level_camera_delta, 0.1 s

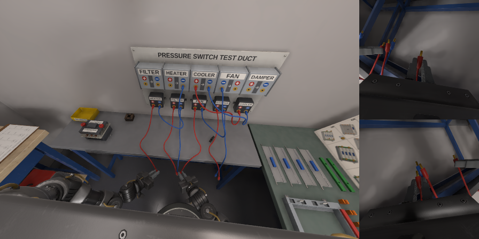R 9 833 253, -45 45 77, -89 -21 -40, 12. L -155 840 266, 58 47 66, -80 19 57, 12. Base. Head 6 49. Camera 1533, 0 75 66, 100 0 0

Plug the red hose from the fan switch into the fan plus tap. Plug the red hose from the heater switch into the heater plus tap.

R500497499500500500488 L499497498500500500488
